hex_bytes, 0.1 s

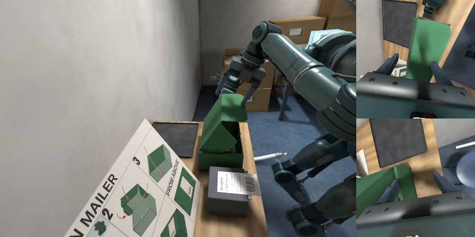R 133 441 751, -48 86 -18, 20 31 93, 90. L 153 284 585, -41 91 9, 88 42 -21, 85. Base. Camera 1334, -6 52 85, 99 11 0

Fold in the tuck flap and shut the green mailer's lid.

8008008008008008002F68038288787FF7FC7F539A800800800
